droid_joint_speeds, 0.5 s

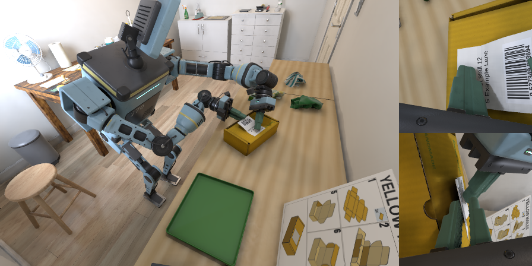R joints 84 -15 -61 84 -36 -87 -26, 624 107 98, 98 -10 -18, 18 -4 98, 10. L joints 117 23 -68 56 108 -72 -104, 700 83 89, 12 -70 -71, -70 45 -56, 0. Torso joints 281. Base. Camera 817 -541 594, -42 63 -66, 86 50 -7

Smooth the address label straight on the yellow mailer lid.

[-0.12, 0.02, -0.06, 0.30, 0.02, -0.12, -0.12, 0.91, 0.00, 0.00, 0.00, 0.00, 0.00, 0.00, 0.00, 1.00, 0.000, 0.000, 0.000, 0.000]
